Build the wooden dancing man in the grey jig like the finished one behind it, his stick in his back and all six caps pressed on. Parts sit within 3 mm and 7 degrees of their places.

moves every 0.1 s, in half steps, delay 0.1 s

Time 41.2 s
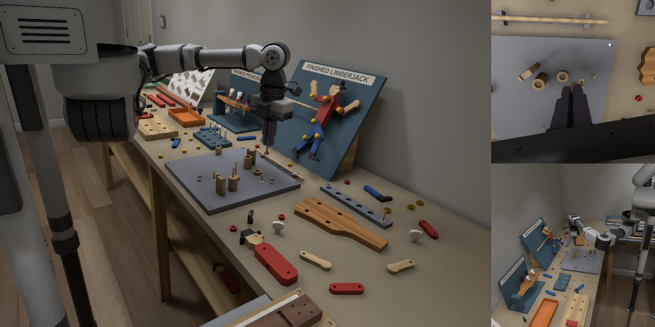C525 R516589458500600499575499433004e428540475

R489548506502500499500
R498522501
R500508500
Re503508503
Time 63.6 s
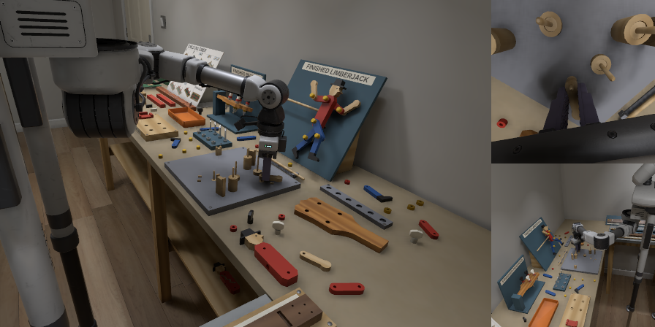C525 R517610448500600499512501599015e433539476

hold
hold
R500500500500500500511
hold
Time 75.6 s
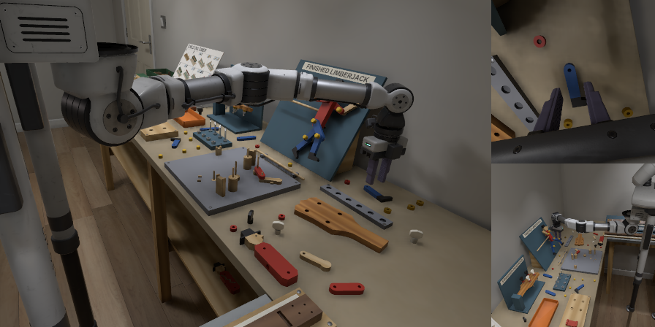C525 R593608445500600499592501539032e503544450

hold
hold
hold
hold
R499514498500504500500
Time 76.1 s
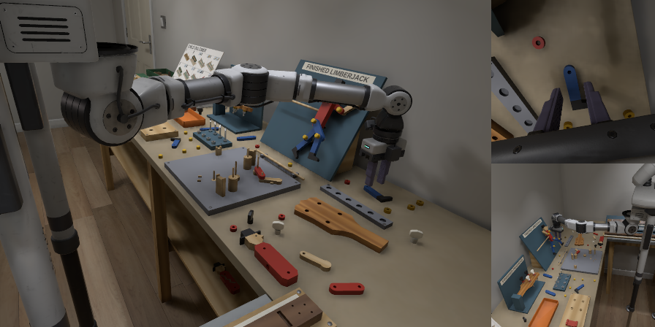C525 R592609446500600500592500539032e503545450

R499528496500506500500
R497536497
R500532500500502500500
R500520500
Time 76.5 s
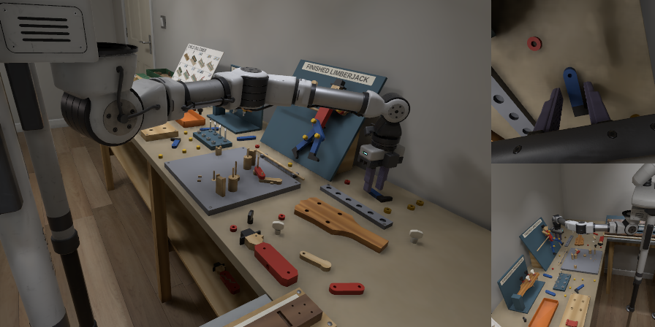C525 R592614445500600500593500536032e502547450

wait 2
R500500500500500500469
hold
R500500500
hold
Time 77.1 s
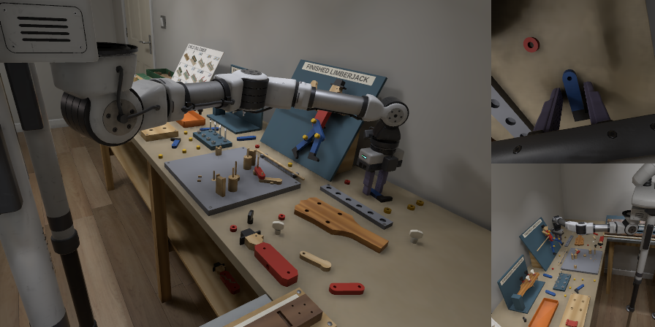C525 R592616445500600500593500536032e503549450

hold
hold
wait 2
R500486500
R500468500
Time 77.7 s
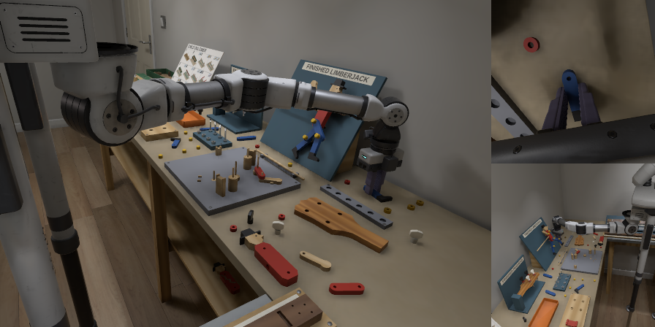C525 R592616445500600500593500536017e503549450

R497436499500504500500
R490412495500508500500
R474392488500520500500
R454394479500534500500
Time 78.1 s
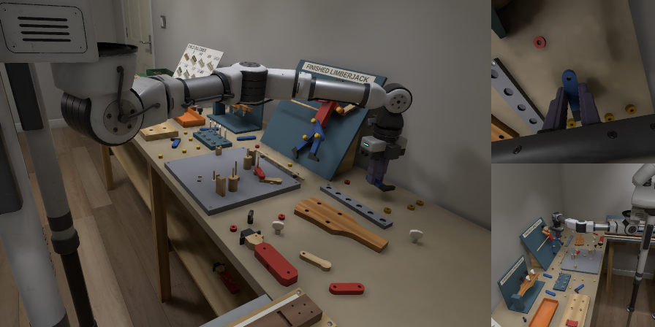C525 R591605445500600500594500533017e501543451

R430420466501556502500
R410454456499572503500
R399484452499580503500e429496550
R397496452499580503500e428508548
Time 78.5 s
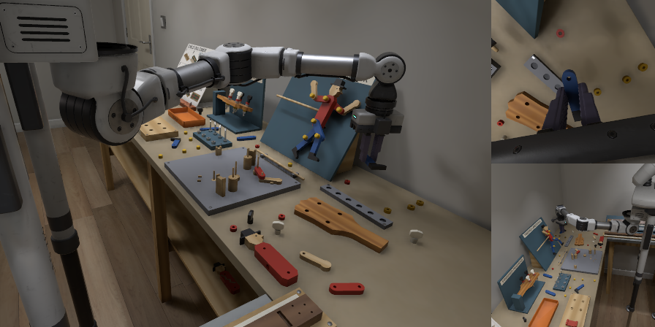C525 R576588438500600500600500492017e487534461

R397504450501582502500
R397502450501582502500
R397504450499582503500
R397502450499582503500
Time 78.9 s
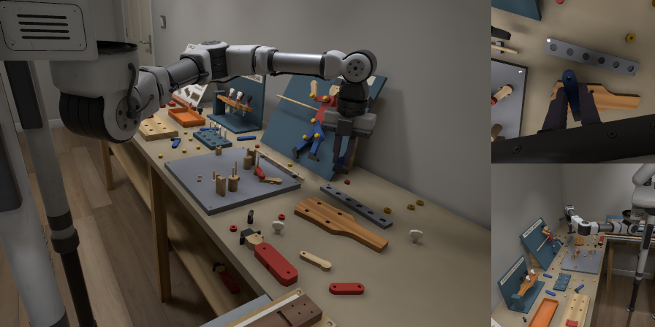C525 R556587428501600501580500440017e474535468

R397504450499582503500
R397502450499582503500
R397502450499582503500
R399502452498580501500
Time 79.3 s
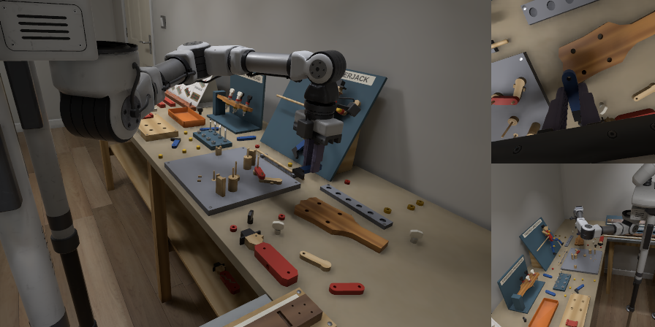C525 R538587419500600500543500409017e465536472

R406504453500576500500
R417506458500566500500
R442512470499546503500
R469516484499526503500
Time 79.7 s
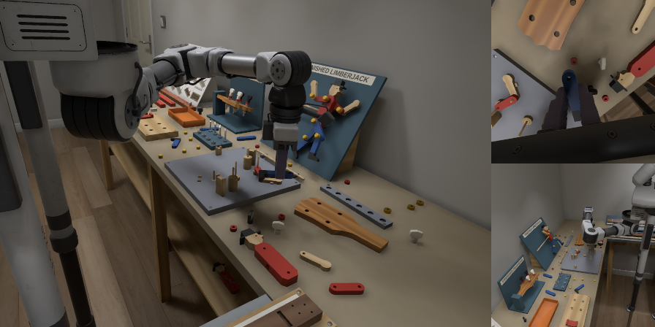C525 R520588410501600500492501400017e457539474

R487512494
R495506498500504500500
R500500500
hold
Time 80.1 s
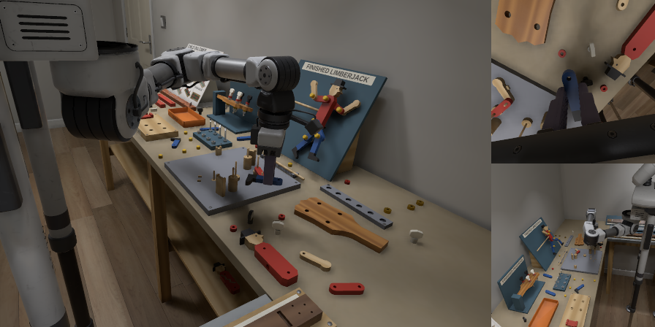C525 R515590408500600500480500402017e455540475

hold
B498503505
B492510518
B483519536
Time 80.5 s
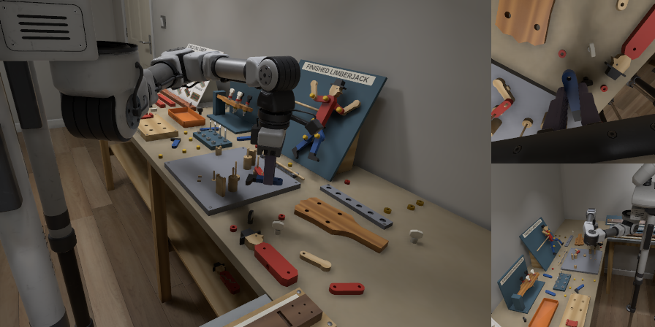C525 R515590409500600500480500402017e455540475

B475527552
B471532561
B470532562
B474528556
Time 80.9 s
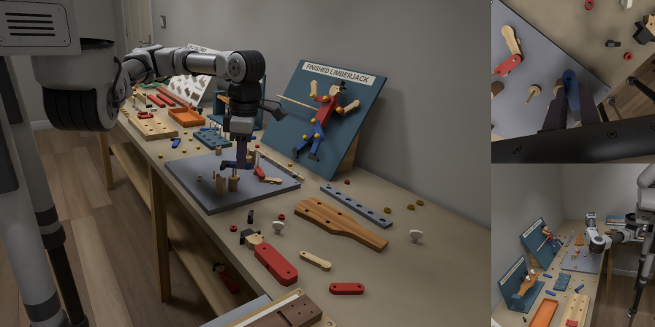C525 R496590430500600500493500400017e428540488

B481521542
B490511522
hold
hold
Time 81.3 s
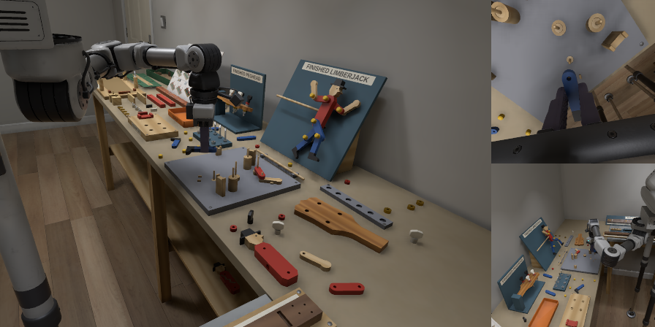C525 R474590447500600500505500400017e400541496

hold
hold
hold
hold
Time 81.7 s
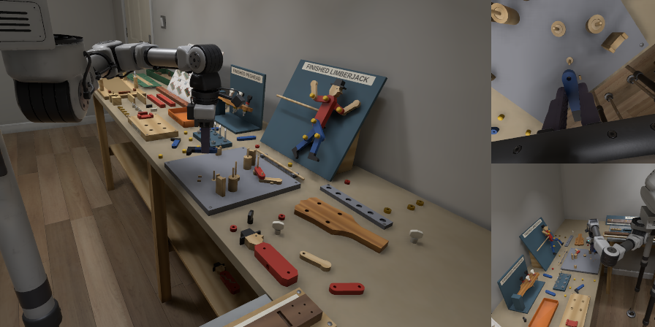C525 R475590447500600500505500400017e401540496

R502486499
R502480499
R502516499
R502564499498500501500
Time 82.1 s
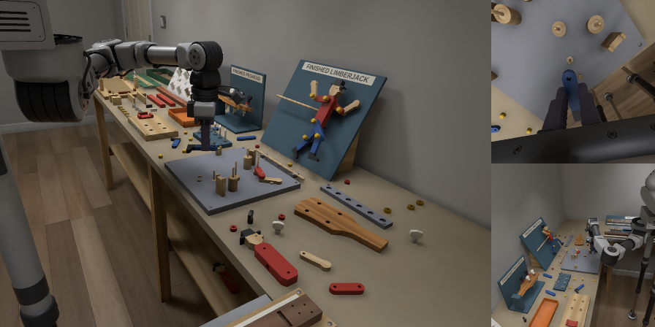C525 R476588447500600500505500400017e401539496

R500574500
R500552500
R500526500
hold
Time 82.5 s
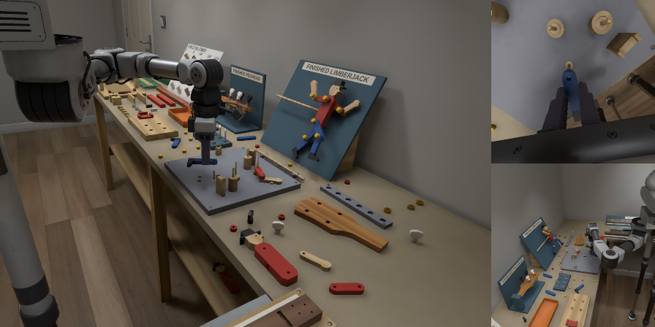C525 R476599447500600499505499400017e401545496

hold
hold
R498508501
R499520503
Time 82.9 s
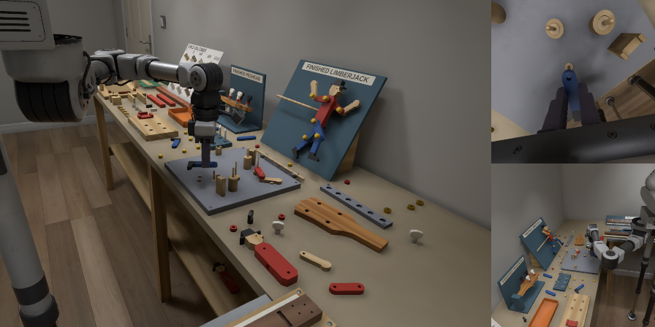C525 R476601446500600499505499400017e401546496

R498528501
R498528501
R500528500
R500528500
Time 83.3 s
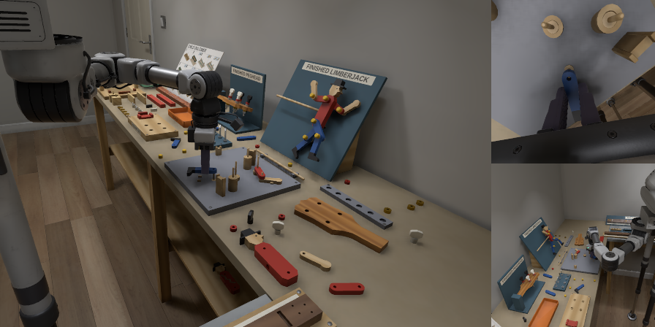C525 R475606447500600499505499400017e400548496

R500526500
R500522500
hold
R500504500
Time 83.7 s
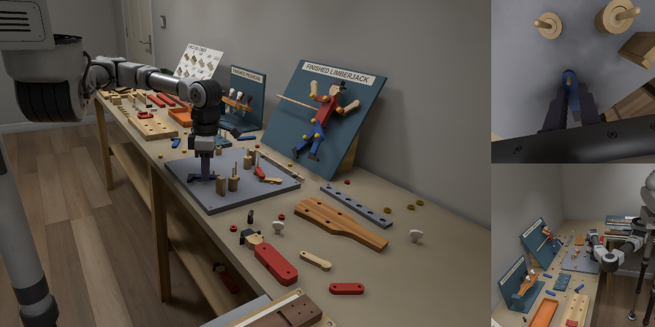C525 R476611447500600499505499400017e400551496

hold
hold
R500500500500500500510
hold
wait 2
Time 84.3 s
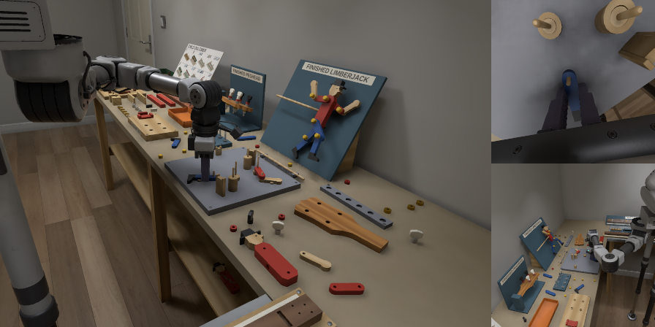C525 R476611447500600499505499400018e400551496

hold
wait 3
R500484500
R499466503499498503500
R499434509499492504500
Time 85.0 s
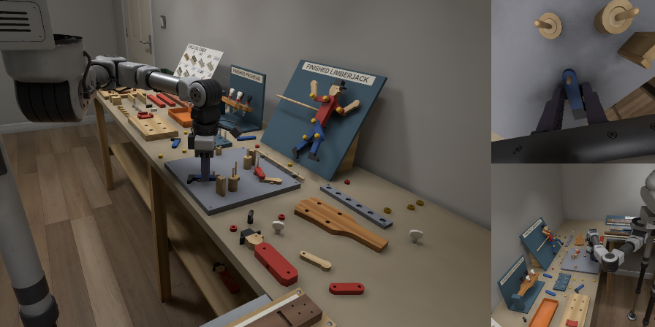C525 R476609447500600499505499400027e400550496

R497410522499482504500
R496410548499458504500e475456496
R493430573499434504506e457466494
R491462591499420504500e450482493
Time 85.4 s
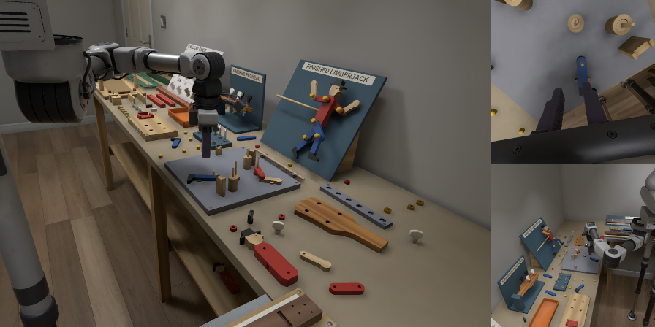C525 R475593453497600498525499403027e398542496

R491484597499416504500e452486492
R491500597497416503500e454494491
R493500596497416503500e459492492
R491500597497416503500e463496492
